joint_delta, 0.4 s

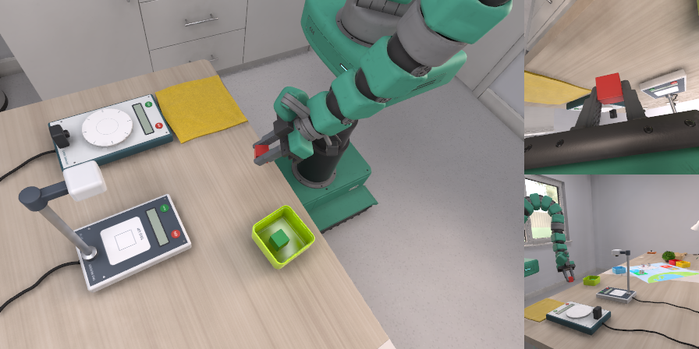R joints -48 13 -7 37 68 -11 15, 432 168 84, 60 -28 -75, 41 91 -1, 29. Torso joints 329. Camera 691 509 685, -33 -41 -85, -87 48 11

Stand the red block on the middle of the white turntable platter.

R597496502499402496497490
